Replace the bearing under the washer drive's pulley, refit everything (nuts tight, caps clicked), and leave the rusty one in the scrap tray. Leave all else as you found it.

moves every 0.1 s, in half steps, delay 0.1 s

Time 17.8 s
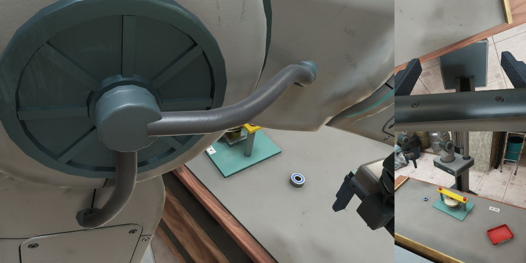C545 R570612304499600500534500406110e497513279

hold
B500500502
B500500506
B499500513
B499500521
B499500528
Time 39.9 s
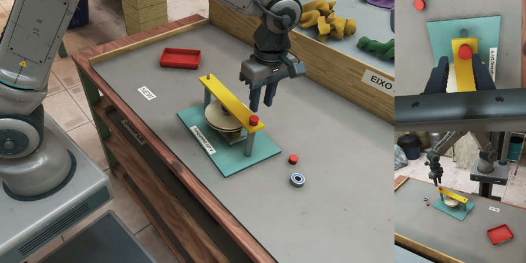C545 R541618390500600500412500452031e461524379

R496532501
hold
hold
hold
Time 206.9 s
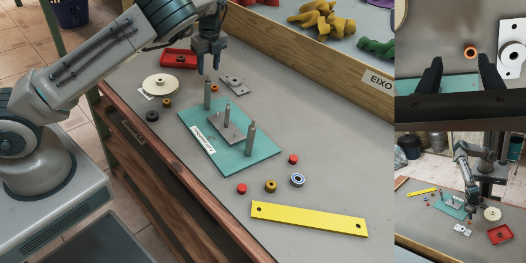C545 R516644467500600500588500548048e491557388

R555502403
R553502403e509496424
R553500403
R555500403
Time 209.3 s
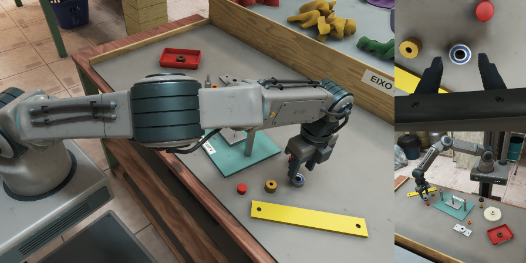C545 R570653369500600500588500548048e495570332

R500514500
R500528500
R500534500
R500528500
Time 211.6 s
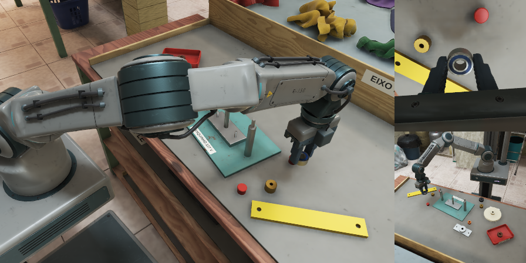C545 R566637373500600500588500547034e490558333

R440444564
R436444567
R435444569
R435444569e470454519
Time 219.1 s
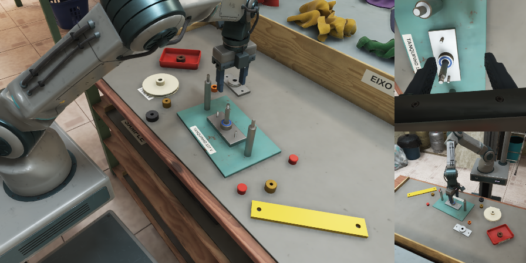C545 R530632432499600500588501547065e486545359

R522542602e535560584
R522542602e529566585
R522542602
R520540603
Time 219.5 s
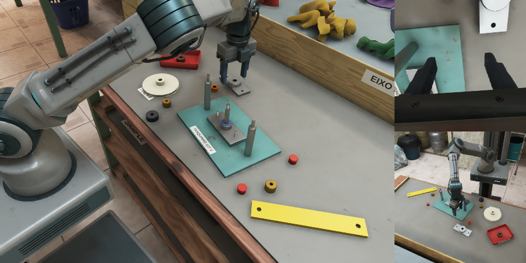C545 R535641454499600500588501548065e493558378

R519538592
R518534576
R514530554
R508532533
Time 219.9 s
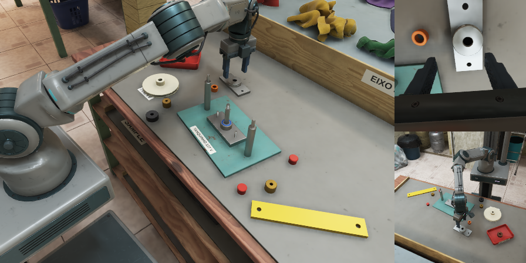C545 R538649473499600499588501548065e494572398

R503528516
R501514504
hold
hold
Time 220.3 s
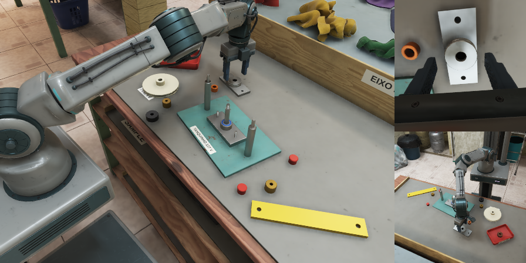C545 R539653476500600500588500548065e494577403

hold
R501514502
R501526502
R501532502
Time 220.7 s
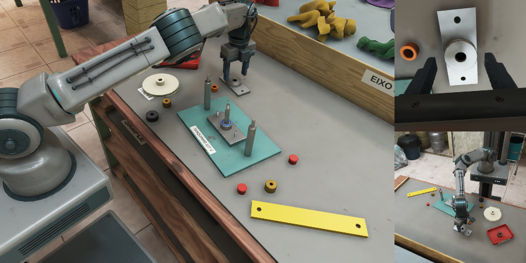C545 R539655476500600500588500548065e494577403

R500528500
R500524500
R500518500
hold
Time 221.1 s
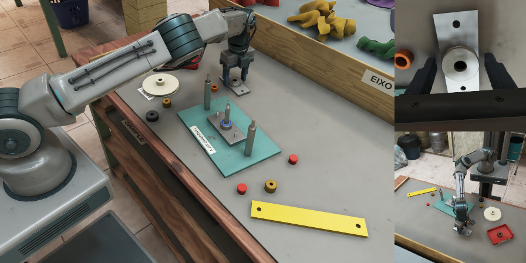C545 R539661476500600500588500548065e494581404

hold
R500500500500500500472
hold
hold
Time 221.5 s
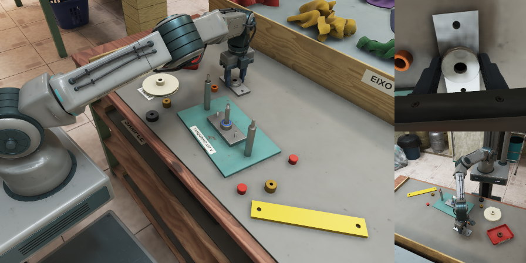C545 R539661476500600500588500548051e494581404

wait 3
R500480500
R499460498e501486489
R501448489e501474481
R502448479
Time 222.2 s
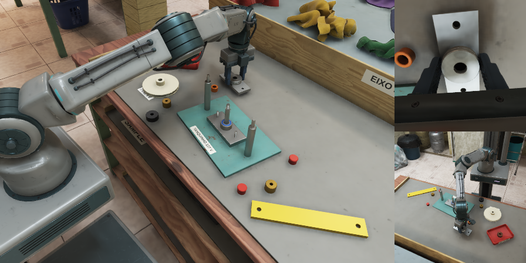C545 R539657476500600500588500548051e494579403

R503454460
R505458440
R508458421
R507454410
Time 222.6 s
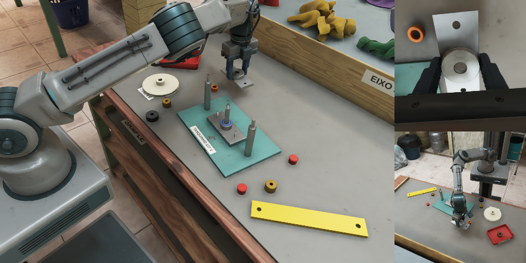C545 R540648468500600500588500548051e495570395

R505452405
R507450404e493454412
R507450404e488458416
R509452403
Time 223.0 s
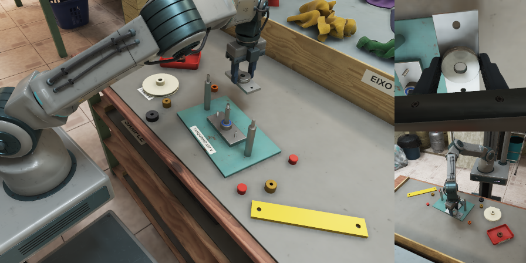C545 R542636445500600500588500548051e494557372

R508452406
R506454408
R505462424
R506474442500500500500
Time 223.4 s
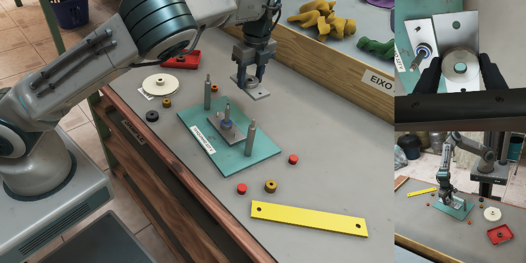C545 R543627425500600500588500547051e488548358

R503496462
R501512477
R501512489
hold
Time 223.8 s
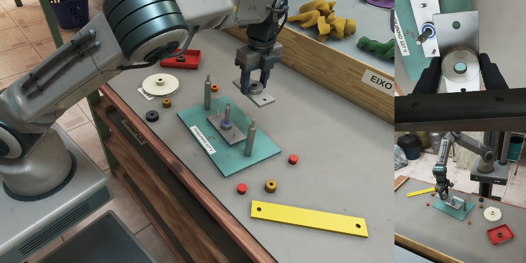C545 R544626418500600500588500548051e487547354

R500500500
hold
hold
R482500497
R463500494e484482482
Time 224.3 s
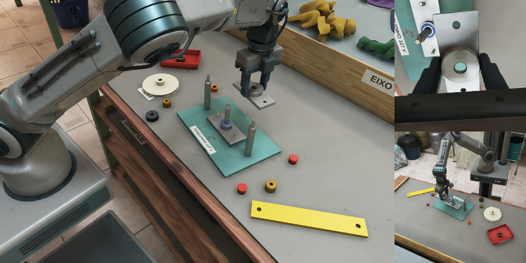C545 R544627418500600500588500548051e487547354

R448498492e479476477
R444498494
R446500495
R451502496
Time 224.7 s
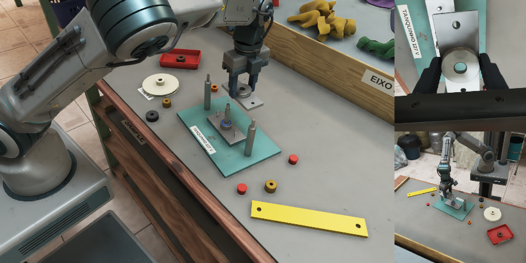C545 R533627416500600500588500547051e481541350

R467510495
R482520497
R494524500
R498524501
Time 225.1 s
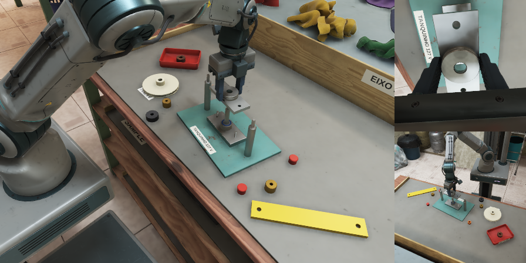C545 R527630416500600500588500548051e480539349

R500528500
R500532500
R500534500
R500536500
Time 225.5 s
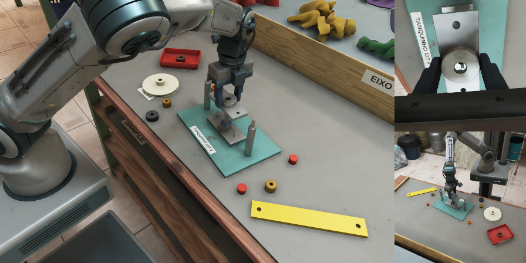C545 R527635416500600500588500548051e482541349

R500536500
R500536500e516520499
R500536500
R500536500
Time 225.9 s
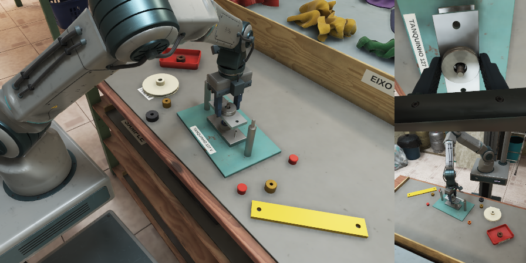C545 R527644416500600500588500547051e486546350

R498530501
R498524501
R500512500
R500504500
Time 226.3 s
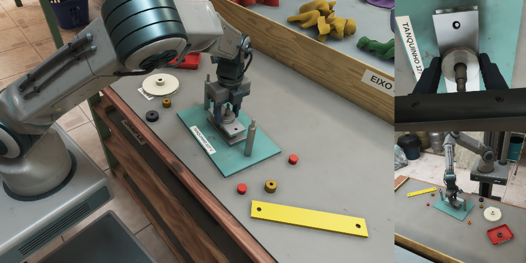C545 R527650416500600500588500547051e487548351

hold
hold
R500506500
R500514500
R498518501
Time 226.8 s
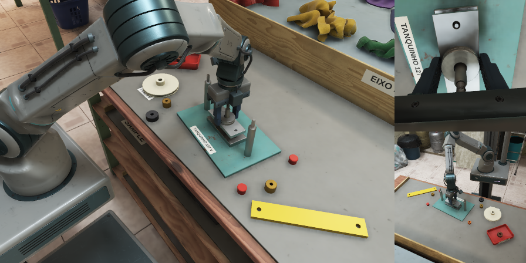C545 R527651416500600500588500548051e488548351

R498522501
R498528501
R498534501
R498538501
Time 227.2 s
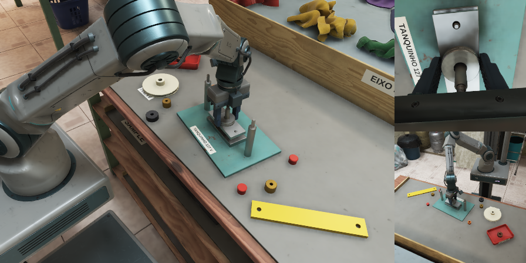C545 R527652416501600500588499548051e488548351

R498542501
R498544501
R498542501
R498536501
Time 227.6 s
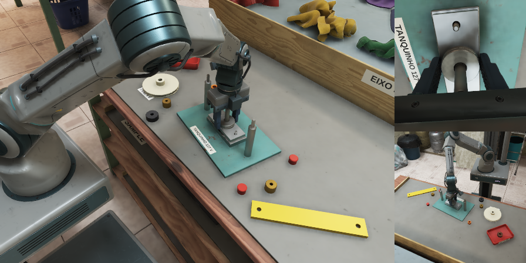C545 R527655416501600500588499548051e489550352

hold
hold
R498526501
R498514501
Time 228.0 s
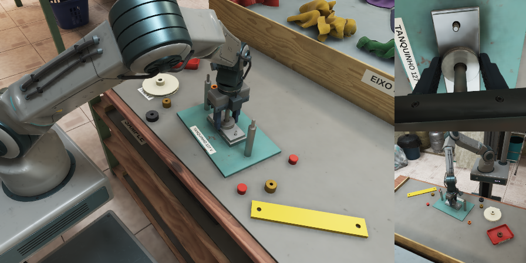C545 R527655416500600500588500548051e489550352

R498504501
R498496501
hold
hold
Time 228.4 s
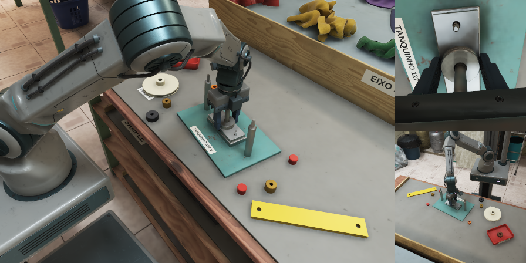C545 R527655416500600500588500548051e489549352

R498496501501500502510
R498496501501500502508
hold
R500500500
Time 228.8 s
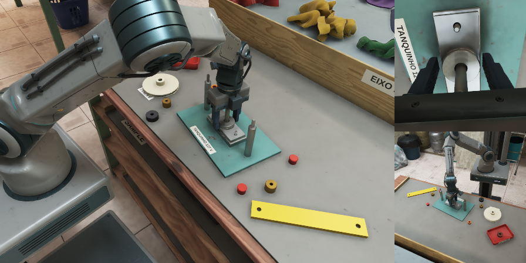C545 R526655416500600500588500548059e489549352

R500498500e500504494
R500480500e495494491
R502456499e485480490
R500428500e474466489
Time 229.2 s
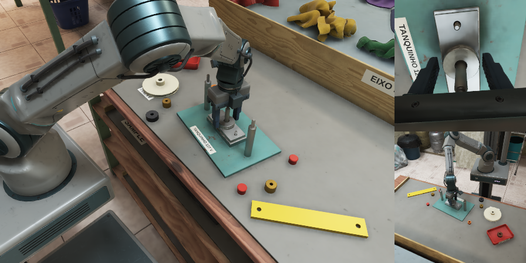C545 R527652416499600500588501548059e489549351

R500412500e466462489
R501408498e466462489
R502416493500504500482e467466489
R512430476500514500500e470470484
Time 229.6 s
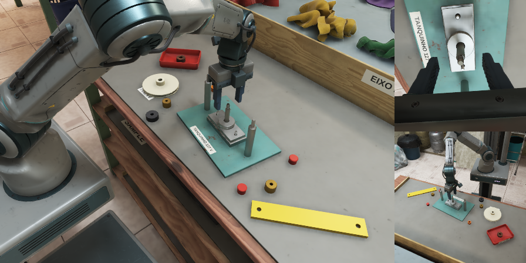C545 R527633415500600500588500547059e482542349

R521448456500526500500e472476481
R531472437500538500500e476484476
R538492424500548500500e481492472
R541500413500554500500e487496470
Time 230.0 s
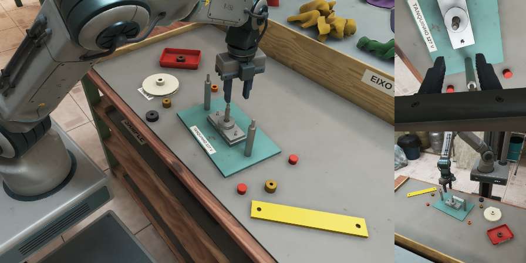C545 R533624403500600500598500522041e475536343

R545500405500558500500
R546500403500558500500
R546502403500558500500
R545502405500558500500
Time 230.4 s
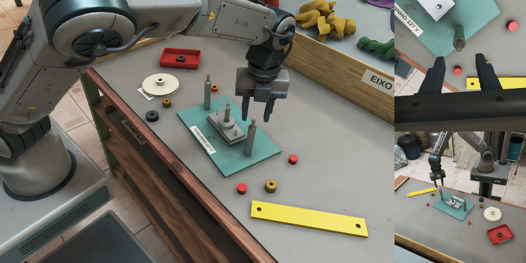C545 R543624382500600501598500479041e473536338

R542502410500554500500
R536516425500546500500e508518479
R528532440500536500500
R518554461498524501500
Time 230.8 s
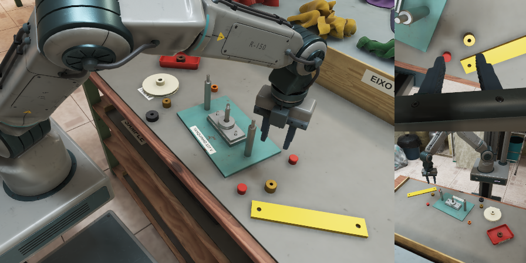C545 R550626367500600501586500449041e474538334

R509570483498512501500
R503586497
R501588498
R500572500e522530491
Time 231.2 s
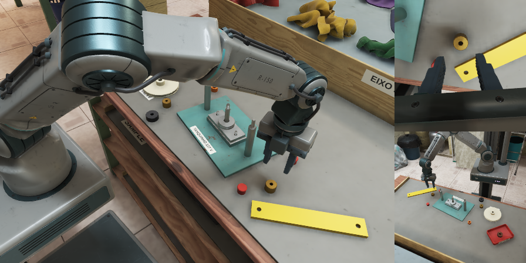C545 R552645363499600500581500442041e480546333

R499548502
R500524500
R500508500
hold
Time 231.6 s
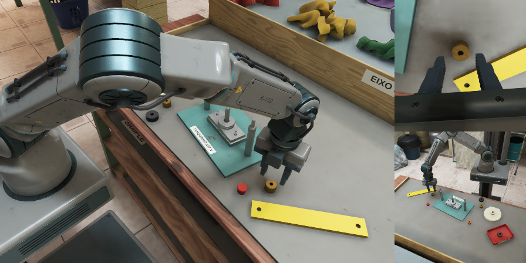C545 R552651363500600500581500442041e483549332

hold
R500512500
R500526500
R501532502
R501528502
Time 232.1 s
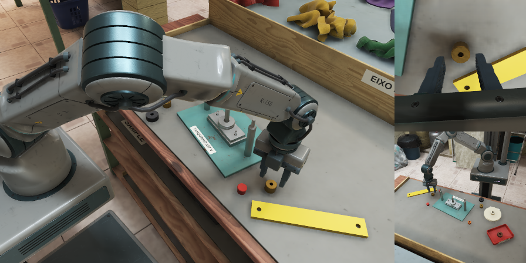C545 R552654363500600500581500442041e484550332

R500522500
R500516500
R500510500
hold
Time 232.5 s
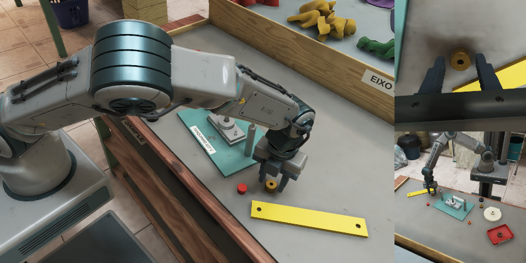C545 R552659363500600500581500442041e486552332

hold
R500498500500500500460
hold
R500500500
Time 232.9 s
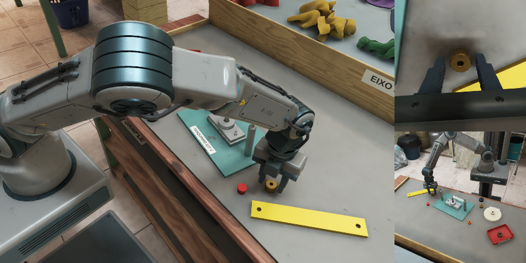C545 R552659363500600500582500442039e486553332

hold
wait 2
R500480500
R500458500
R500430500e474468497
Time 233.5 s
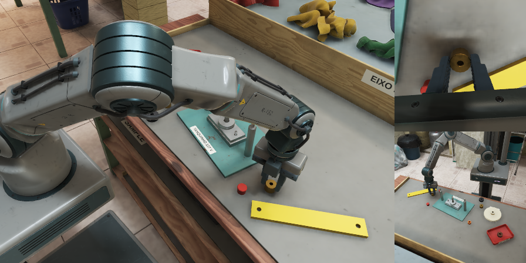C545 R552657363500600500581500442028e484550332

R498410501e468462497
R499404502500502500500
R496408507500506500500
R490418522500516500500
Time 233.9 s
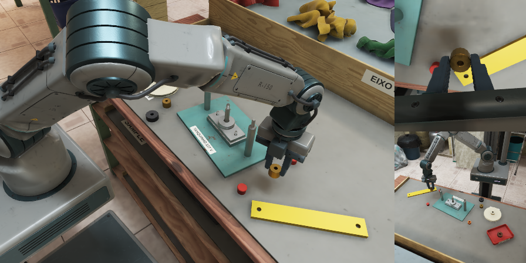C545 R552641364500600500581500442028e479544332

R482428539500530500500
R474444560500544500500
R466456575501556502500e476464547
R460460585501564502500e475464551
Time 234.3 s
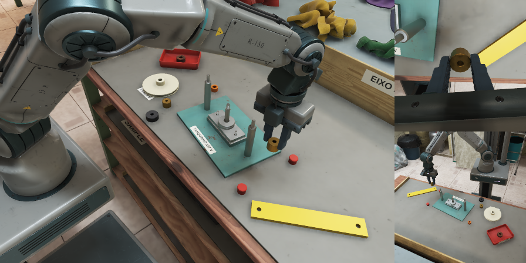C545 R548625371500600500567500426028e473535339

R459460587500570500500e473464556
R459462587500570500500
R460464585502566499500
R464476575502558501500
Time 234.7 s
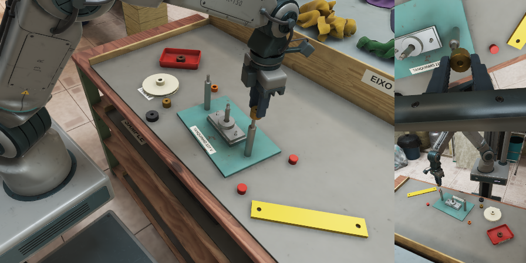C545 R540617390500600499523499403028e467527351

R469494563501550502500
R480526545500536500500
R490554524500520500500
R496574507
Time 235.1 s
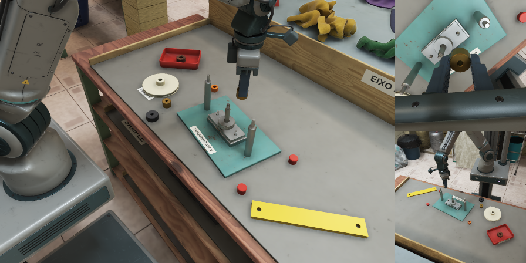C545 R533618404500600500485500401028e465525360

R501580502502502499500e535526498
R500568500e530522495
R500548500e521516500
R500524500e511508501
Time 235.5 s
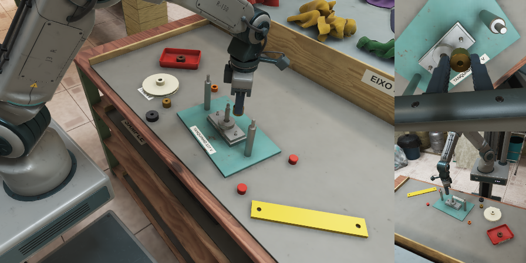C545 R533633405500600500483500401028e472530360

hold
hold
hold
hold
R500512500
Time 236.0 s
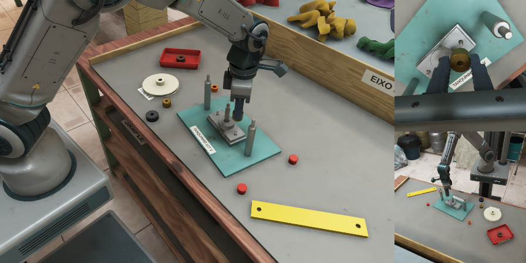C545 R533635405500600500483500401028e472530360

R501526498
R501540498
R500542500
R500536500
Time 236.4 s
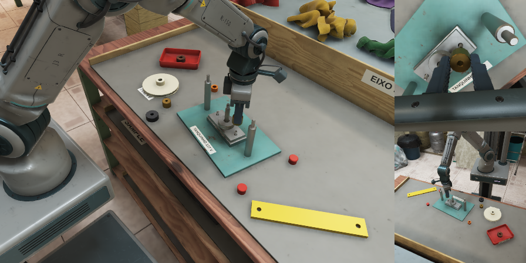C545 R533640404500600500483500401028e474532361

R500528500
R500520500
R500514500
R500512500
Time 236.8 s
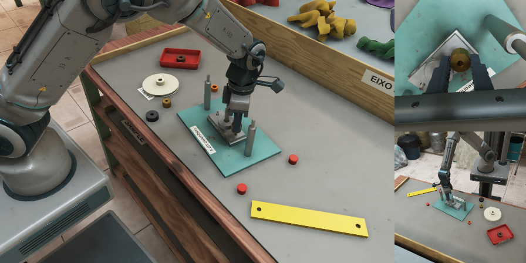C545 R533647404500600500483500401028e477535362

R500512500
R500512500
R500510500500506500500
R500506500500540500500e499500511
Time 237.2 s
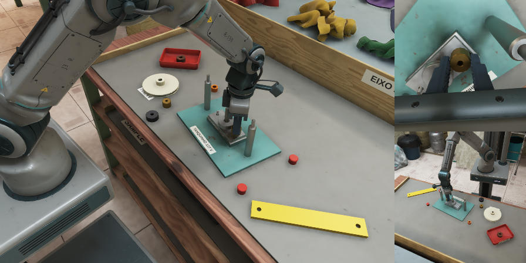C545 R533649404500600500483500401028e478536362

R500502500500578500500
R500502500500594500500
R500502500500598500500
R500502500500598500500e491494528
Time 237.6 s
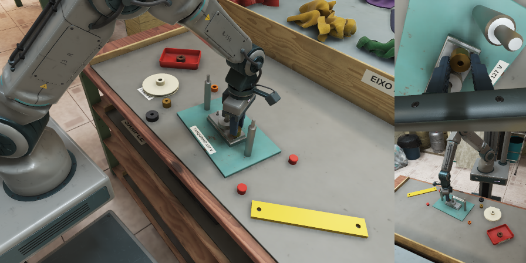C545 R533650404500600500441500420028e477535367

R500502500500598500500
R501502502502598499500
R501502502502598499500
R501502502502598499500
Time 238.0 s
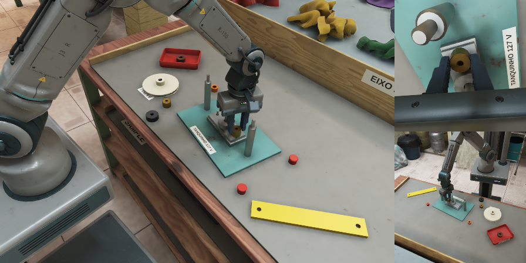C545 R533650404500600499401500489028e474533375

R501502502502590499500
R501502502500556500500e497500511
R501502502500520500500
R501502502502504499500
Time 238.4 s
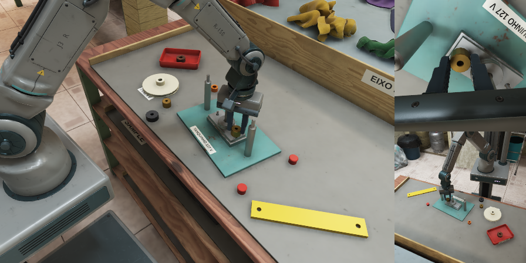C545 R533650404500600499408500539028e473533379

hold
hold
R501502502500498500510
R501502502500498500509
